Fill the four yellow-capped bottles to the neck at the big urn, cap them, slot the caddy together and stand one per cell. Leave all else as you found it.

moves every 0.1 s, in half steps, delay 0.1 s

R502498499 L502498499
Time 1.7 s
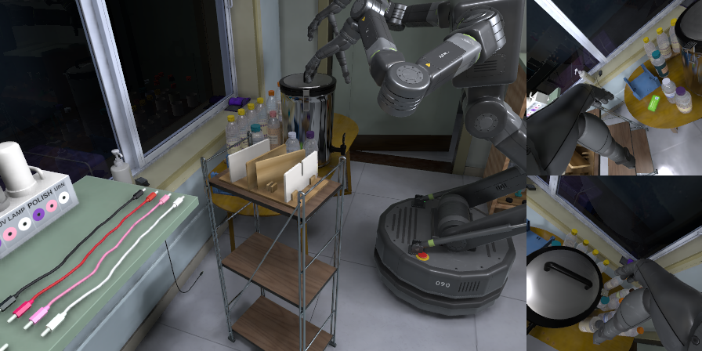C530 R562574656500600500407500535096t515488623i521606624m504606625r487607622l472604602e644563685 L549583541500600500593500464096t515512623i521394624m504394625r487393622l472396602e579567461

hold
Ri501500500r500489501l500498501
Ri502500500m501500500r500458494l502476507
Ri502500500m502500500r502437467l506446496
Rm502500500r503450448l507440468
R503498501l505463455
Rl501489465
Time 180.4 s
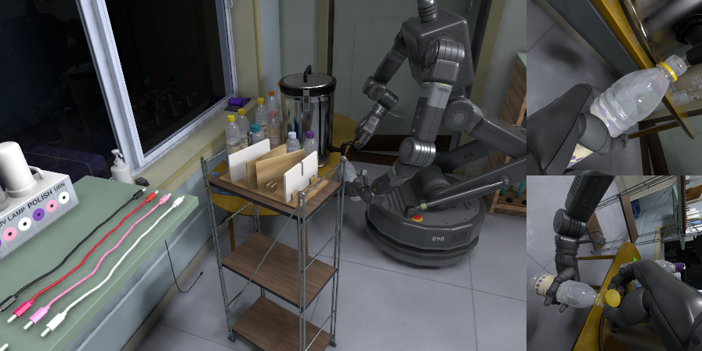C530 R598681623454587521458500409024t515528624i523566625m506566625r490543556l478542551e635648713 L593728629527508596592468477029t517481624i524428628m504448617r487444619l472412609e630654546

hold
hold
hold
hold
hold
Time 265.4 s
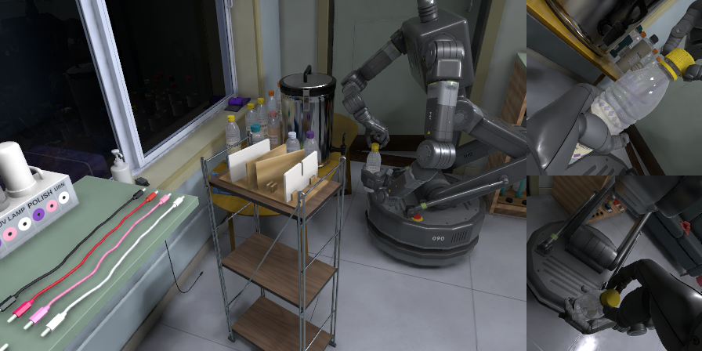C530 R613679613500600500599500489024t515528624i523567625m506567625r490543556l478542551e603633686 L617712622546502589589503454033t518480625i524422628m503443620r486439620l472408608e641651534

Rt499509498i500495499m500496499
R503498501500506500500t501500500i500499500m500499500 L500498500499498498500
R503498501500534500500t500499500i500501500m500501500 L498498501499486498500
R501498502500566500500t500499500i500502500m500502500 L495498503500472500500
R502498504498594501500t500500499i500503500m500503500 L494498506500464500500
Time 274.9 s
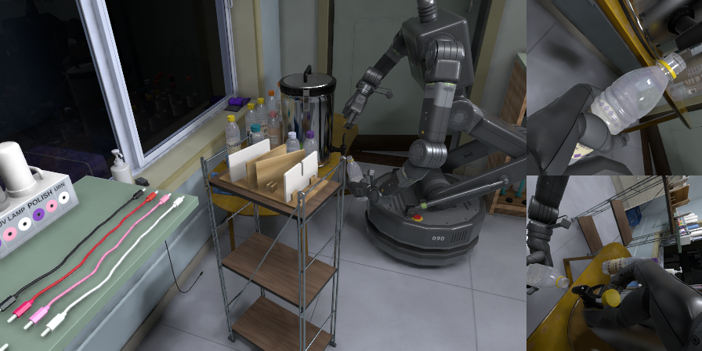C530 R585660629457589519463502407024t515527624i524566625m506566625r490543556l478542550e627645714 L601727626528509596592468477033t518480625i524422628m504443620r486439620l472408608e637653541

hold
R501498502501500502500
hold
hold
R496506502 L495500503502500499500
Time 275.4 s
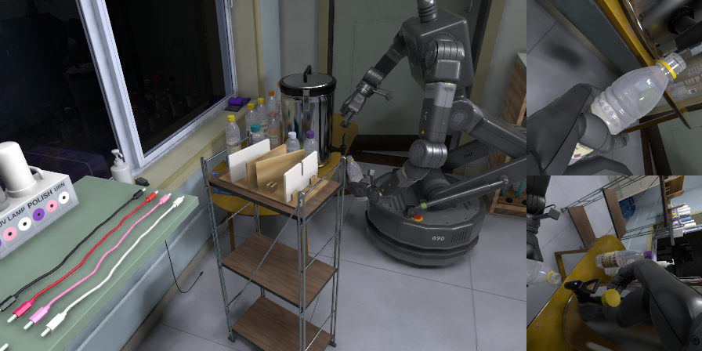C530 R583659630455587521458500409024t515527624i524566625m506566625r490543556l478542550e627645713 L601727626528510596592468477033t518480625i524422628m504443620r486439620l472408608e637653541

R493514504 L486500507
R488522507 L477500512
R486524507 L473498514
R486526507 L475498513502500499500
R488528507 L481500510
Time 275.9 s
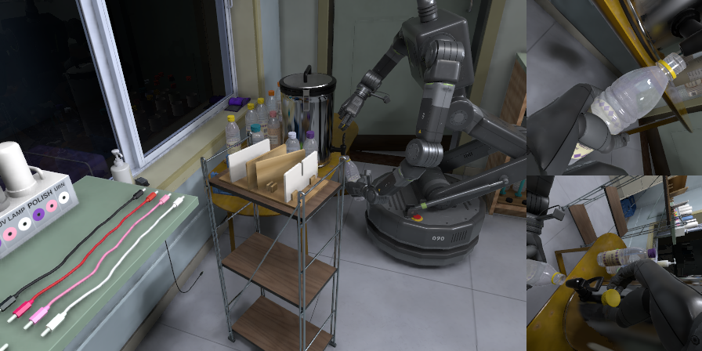C530 R581663631455587521458500409024t515527624i524566625m506566625r490543556l478542550e629645715 L597727628528509596592467476033t518480625i524422628m504443620r486439620l472408608e635654544

R488524507 L488500507
R489520506
hold
hold
hold
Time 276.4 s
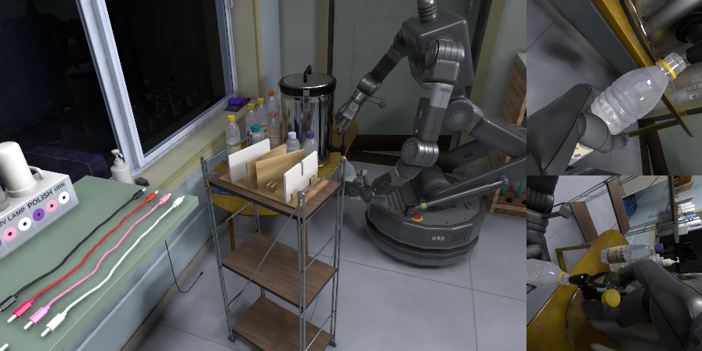C530 R578668633455587521458500409024t515527624i524566625m506566625r490543556l478542550e630645717 L594728629528508596591467476033t518480625i524422628m504443620r486439620l472408608e632654546

hold
hold
hold
hold
hold
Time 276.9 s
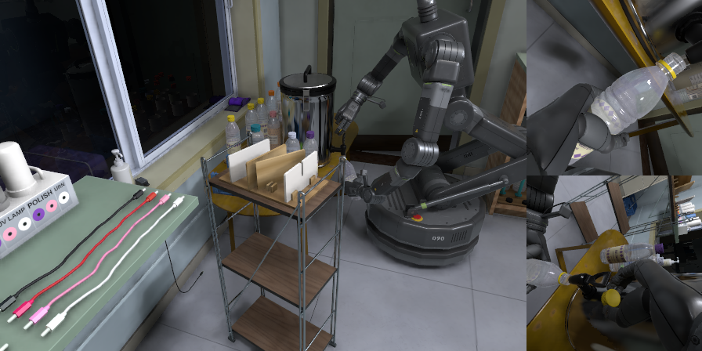C530 R578668633455587521458500409024t515527624i524566625m506566625r490543556l478542550e631645717 L594728629528508596591467476033t518480625i524422628m503443620r486439620l472408608e633654546

R509498495t502514496i498493498
R519498490
R529500487
R534502487
R535506486t501515496i499492498m500493497
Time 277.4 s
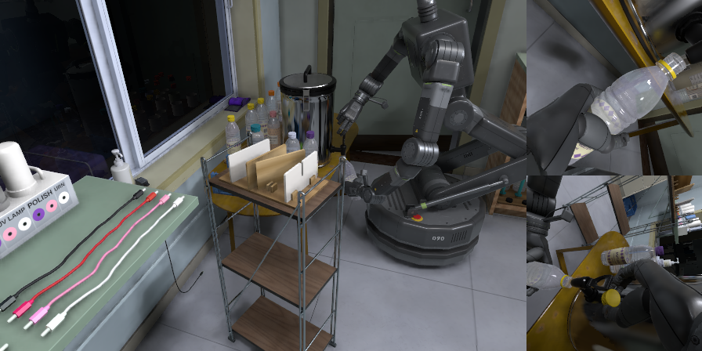C530 R580668631455587521458500409024t515527624i523566625m506566625r490543556l478542550e632646716 L594728629528508596591467476033t518480625i524422628m503443620r486439620l472408608e633654546

R533508485t501517495i499491497m500492497
R529514487
R527514488
R529510487i499491498
R531504486
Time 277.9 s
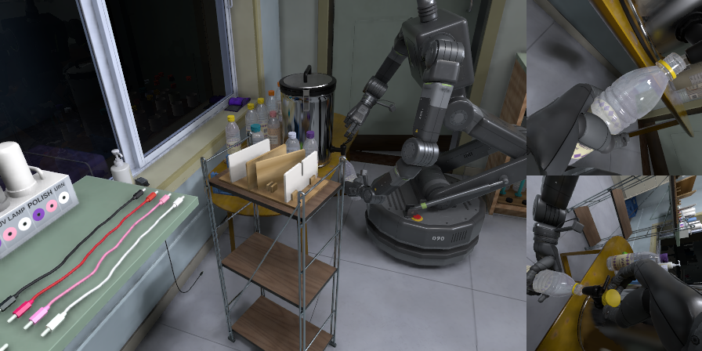C530 R588671628455587521458500409024t515527624i523566625m506566625r490543556l478542550e636649713 L594728629528508596591467476033t518480625i524422628m504443620r486439620l472408608e633654546

R539504484
R544508481
R548514479
R541518483
R523526492
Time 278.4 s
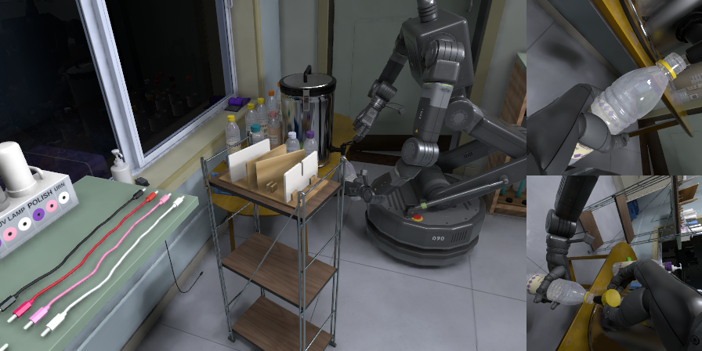C530 R596673624455587521458500409024t515527624i523566625m506566625r490543556l478542550e641652709 L594728629528508596591467476033t518480625i524422628m503443620r486439620l472408608e633654546

R504530500
R491532505
R488526507
R491514505
R496504502
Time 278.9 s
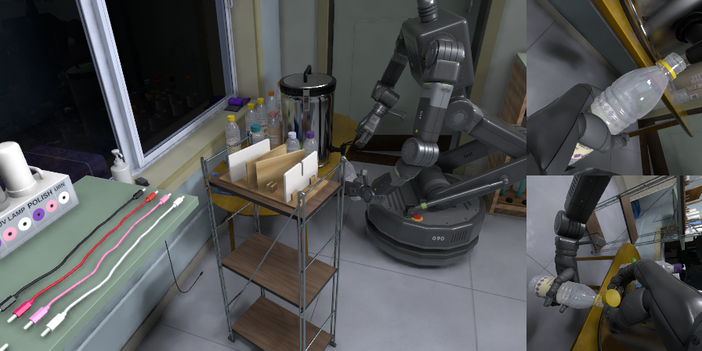C530 R599680622455587521458500409024t515527624i523566625m506566625r490543556l478542550e645653710 L594728629528508596591467476033t518480625i524422628m503443620r486439620l472408608e632654546

hold
hold
R501498502
hold
hold
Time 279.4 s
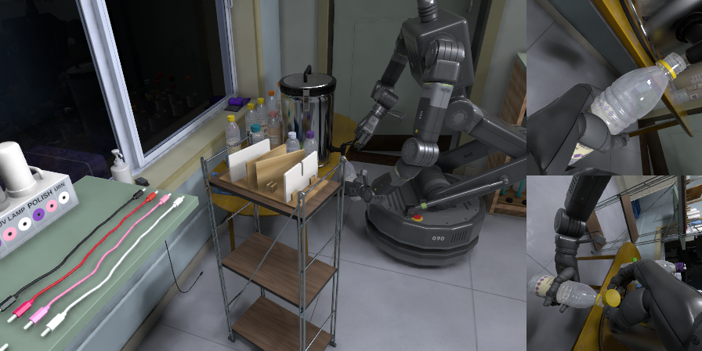C530 R598681623455587521458500409024t515527624i523566625m506566625r490543556l478542550e644653710 L594728629528508596591467476033t518480625i524422628m503443620r486439620l472408608e632654546

hold
hold
hold
hold
hold
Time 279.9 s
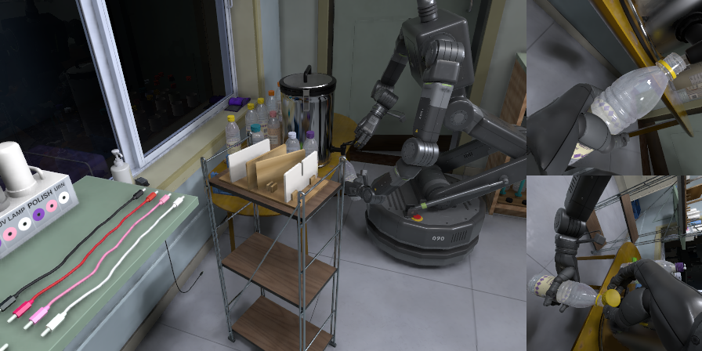C530 R598681623455587521458500409024t515527624i523566625m506566625r490543556l478542550e644653710 L594728629528508596591467476033t518480625i524422628m503443620r486439620l472408608e632654546

hold
hold
hold
hold
hold
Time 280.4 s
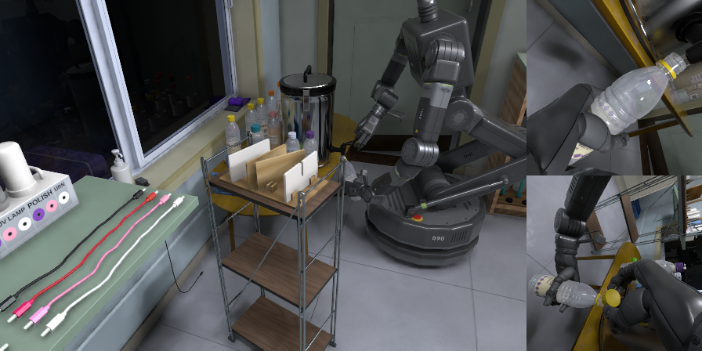C530 R598681623455587521458500409024t515527624i523566625m506566625r490543556l478542550e644653710 L594728629528508596591467476033t518480625i524422628m503443620r486439620l472408608e632654546

hold
hold
hold
hold
hold
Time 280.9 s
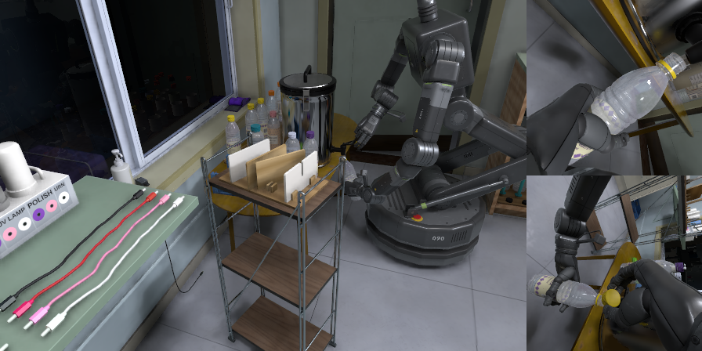C530 R598681623455587521458500409024t515527624i523566625m506566625r490543556l478542550e644653710 L594728629528508596591467476033t518480625i524422628m503443620r486439620l472408608e632654546

hold
hold
hold
hold
hold
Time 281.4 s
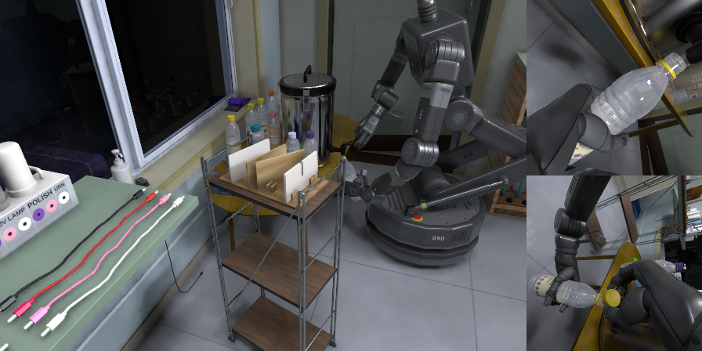C530 R598681623455587521458500409024t515527624i523566625m506566625r490543556l478542550e644653710 L594728629528508596591467476033t518480625i524422628m503443620r486439620l472408608e632654546

hold
hold
hold
hold
hold
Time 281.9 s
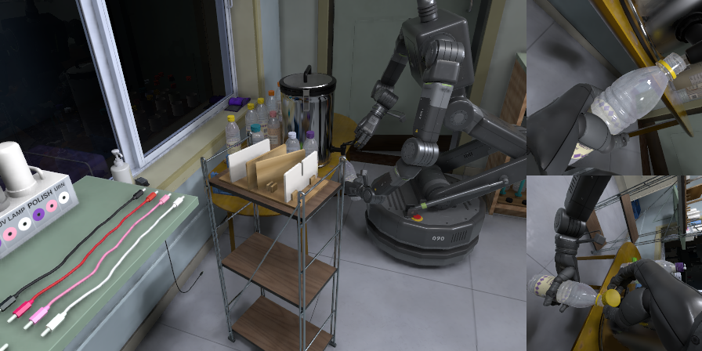C530 R598681623455587521458500409024t515527624i523566625m506566625r490543556l478542550e644653710 L594728629528508596591467476033t518480625i524422628m503443620r486439620l472408608e632654546

hold
hold
hold
hold
hold
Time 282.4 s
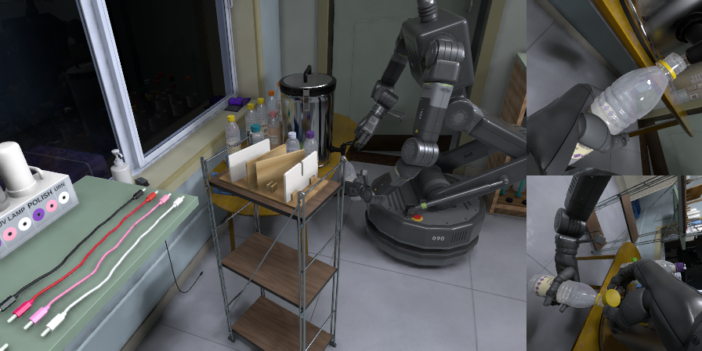C530 R598681623455587521458500409024t515527624i523566625m506566625r490543556l478542550e644653710 L594728629528508596591467476033t518480625i524422628m503443620r486439620l472408608e632654546

hold
hold
hold
hold
hold
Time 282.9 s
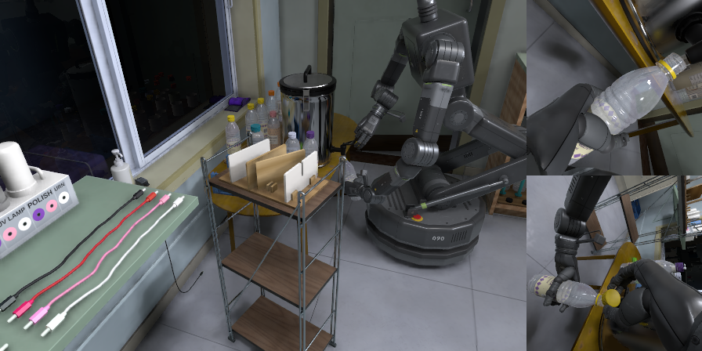C530 R598681623455587521458500409024t515527624i523566625m506566625r490543556l478542550e644653710 L594728629528508596591467476033t518480625i524422628m503443620r486439620l472408608e632654546

hold
hold
hold
hold
hold
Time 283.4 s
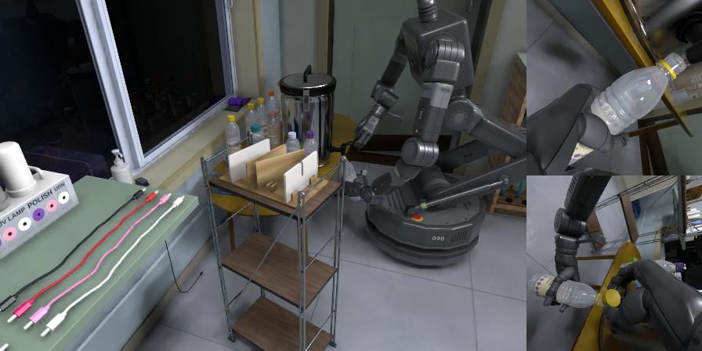C530 R598681623455587521458500409024t515527624i523566625m506566625r490543556l478542550e644653710 L594728629528508596591467476033t518480625i524422628m503443620r486439620l472408608e632654546

hold
hold
hold
hold
hold
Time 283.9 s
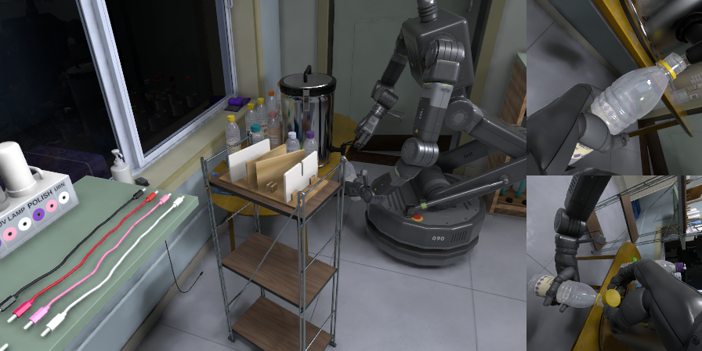C530 R598681623455587521458500409024t515527624i523566625m506566625r490543556l478542550e644653710 L594728629528508596591467476033t518480625i524422628m503443620r486439620l472408608e632654546

hold
hold
hold
hold
hold
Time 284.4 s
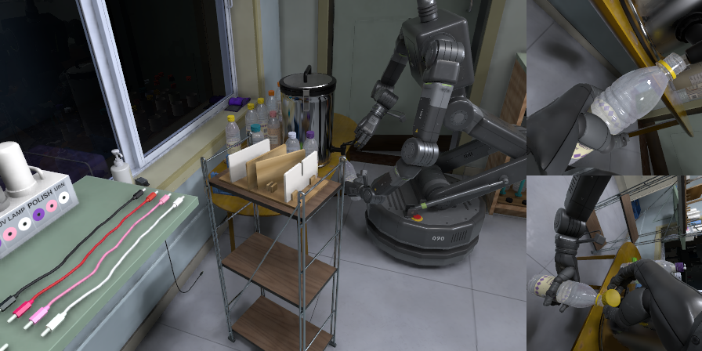C530 R598681623455587521458500409024t515527624i523566625m506566625r490543556l478542550e644653710 L594728629528508596591467476033t518480625i524422628m503443620r486439620l472408608e632654546

hold
hold
hold
hold
hold
